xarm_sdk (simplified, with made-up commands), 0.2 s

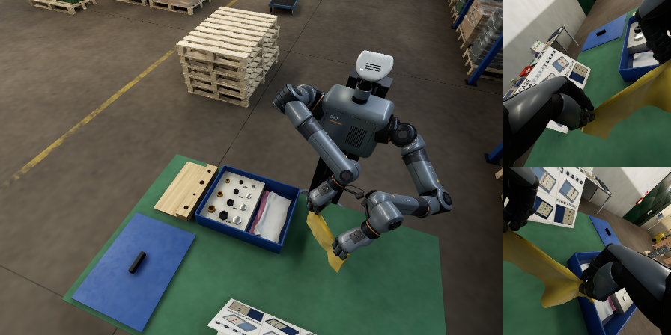R 501 33 1051, 0 -1 -100, 79 -61 0, 0, tips 16 34 124, 24 48 124, 6 48 124, -13 47 121. L 607 170 1052, 0 0 -100, -79 61 0, 0, tips 17 -41 123, 24 -57 124, 6 -53 125, -13 -49 121. Base. Camera 1148 78 1985, -58 -31 -76, -51 86 3
right.set_servo_cartesian([500.9, 32.6, 1051.5, 180.0, 0.3, 52.2])
right.set_gripper_position(0)
right.move_thumb(15.9, 33.5, 123.7)
right.move_index(23.6, 48.0, 124.1)
right.move_middle(5.6, 47.8, 123.9)
right.move_ring(-12.6, 47.1, 121.0)
left.set_servo_cartesian([607.0, 170.3, 1051.6, 179.9, 0.2, -127.8])
left.set_gripper_position(0)
left.move_thumb(17.5, -41.2, 122.9)
left.move_index(24.4, -57.0, 123.9)
left.move_middle(5.6, -52.9, 124.8)
left.move_ring(-12.8, -49.3, 121.1)
base.move(0.0, 0.0, 0.0)

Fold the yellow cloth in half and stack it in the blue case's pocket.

right.set_servo_cartesian([492.9, 20.9, 1054.3, 179.5, 0.5, 47.2])
right.set_gripper_position(2)
right.move_thumb(17.5, 43.4, 120.9)
right.move_index(23.5, 42.9, 122.1)
right.move_middle(5.6, 46.9, 123.2)
right.move_ring(-13.1, 47.0, 121.1)
left.set_servo_cartesian([610.8, 148.2, 1054.4, 179.9, 0.2, -132.8])
left.move_thumb(17.5, -49.1, 120.2)
left.move_index(24.4, -54.8, 123.4)
left.move_middle(5.6, -48.8, 123.0)
left.move_ring(-12.8, -49.2, 121.1)
